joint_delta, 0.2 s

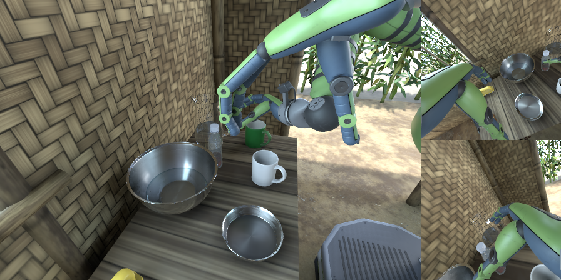R joints -14 73 36 87 58 -104 16, 733 72 219, 88 2 -47, 7 -99 8, 118, tips 15 -28 141, 23 110 144, 6 110 144. L joints 3 4 -6 105 -19 32 -3, 598 388 384, 0 0 -100, -100 0 0, 118, tips 15 27 141, 23 -110 144, 6 -110 144. Torso joints 513. Camera 616 634 528, 28 -77 -56, -95 -31 -5

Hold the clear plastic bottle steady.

R496511506486519480514500i500500500m500500500
